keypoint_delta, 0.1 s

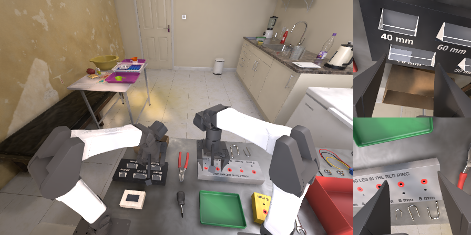R 149 537 335, 7 100 -7, -99 7 9, 75. L -114 606 393, 2 95 32, -100 -1 9, 75. Camera 658, 0 62 79, 100 0 0

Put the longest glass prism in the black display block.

R500500500499500500499500500 L500468492506500501497499502
